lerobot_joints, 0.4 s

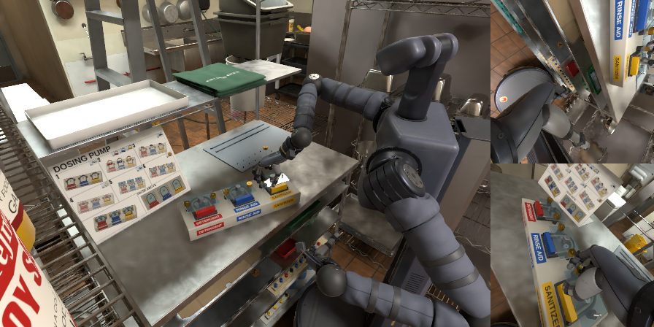R joints 96 22 -108 123 47 -73 108, 447 16 103, -1 14 -99, 99 11 1, 37, tips 15 25 124, 24 68 125, 6 85 126, -12 61 119, -21 39 59. L joints -53 24 27 138 91 -78 61, 192 175 52, -13 -99 -5, -51 3 86, 96, tips 15 12 123, 21 -106 124, 4 -106 125, -13 -107 122, -28 -104 102. Torso joints 732. Base. Camera 169 838 771, 34 -76 -56, -92 -40 -1
{"right_j1.pos": 96.5, "right_j2.pos": 22.3, "right_j3.pos": -108.1, "right_j4.pos": 123.0, "right_j5.pos": 46.8, "right_j6.pos": -73.5, "right_j7.pos": 108.5, "right_grip.pos": 38, "right_thumb_x.pos": 15.1, "right_thumb_y.pos": 24.8, "right_thumb_z.pos": 124.3, "right_index_x.pos": 23.6, "right_index_y.pos": 68.4, "right_index_z.pos": 125.2, "right_middle_x.pos": 5.6, "right_middle_y.pos": 84.5, "right_middle_z.pos": 125.9, "right_ring_x.pos": -11.6, "right_ring_y.pos": 60.6, "right_ring_z.pos": 118.7, "right_little_x.pos": -21.5, "right_little_y.pos": 39.3, "right_little_z.pos": 59.5, "left_j1.pos": -52.8, "left_j2.pos": 23.6, "left_j3.pos": 27.3, "left_j4.pos": 137.7, "left_j5.pos": 90.6, "left_j6.pos": -78.1, "left_j7.pos": 60.9, "left_grip.pos": 100, "left_thumb_x.pos": 15.1, "left_thumb_y.pos": 12.0, "left_thumb_z.pos": 123.1, "left_index_x.pos": 21.1, "left_index_y.pos": -105.7, "left_index_z.pos": 124.2, "left_middle_x.pos": 4.0, "left_middle_y.pos": -106.2, "left_middle_z.pos": 125.3, "left_ring_x.pos": -12.5, "left_ring_y.pos": -106.9, "left_ring_z.pos": 121.5, "left_little_x.pos": -28.1, "left_little_y.pos": -104.4, "left_little_z.pos": 102.2, "t1.pos": 731.9, "forward.pos": 0.0, "left.pos": 0.0, "turn_left.pos": 0.0}

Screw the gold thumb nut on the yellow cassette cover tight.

{"right_j1.pos": 94.2, "right_j2.pos": 15.0, "right_j3.pos": -105.4, "right_j4.pos": 117.9, "right_j5.pos": 50.7, "right_j6.pos": -86.9, "right_j7.pos": 122.8, "right_grip.pos": 34, "right_thumb_x.pos": 15.6, "right_thumb_y.pos": 25.0, "right_thumb_z.pos": 124.7, "right_index_x.pos": 23.8, "right_index_y.pos": 69.4, "right_index_z.pos": 125.8, "right_middle_x.pos": 4.3, "right_middle_y.pos": 76.7, "right_middle_z.pos": 124.6, "right_ring_x.pos": -12.3, "right_ring_y.pos": 74.9, "right_ring_z.pos": 122.8, "right_little_x.pos": -21.0, "right_little_y.pos": 39.3, "right_little_z.pos": 58.8, "left_j1.pos": -52.5, "left_j2.pos": 23.7, "left_j3.pos": 27.1, "left_j4.pos": 137.7, "left_j5.pos": 90.5, "left_j6.pos": -78.0, "left_j7.pos": 61.1, "left_grip.pos": 100, "left_thumb_x.pos": 15.1, "left_thumb_y.pos": 12.0, "left_thumb_z.pos": 123.1, "left_index_x.pos": 21.1, "left_index_y.pos": -105.7, "left_index_z.pos": 124.2, "left_middle_x.pos": 4.0, "left_middle_y.pos": -106.2, "left_middle_z.pos": 125.3, "left_ring_x.pos": -12.5, "left_ring_y.pos": -106.9, "left_ring_z.pos": 121.5, "left_little_x.pos": -28.1, "left_little_y.pos": -104.4, "left_little_z.pos": 102.2, "t1.pos": 732.2, "forward.pos": 0.0, "left.pos": 0.0, "turn_left.pos": 0.0}
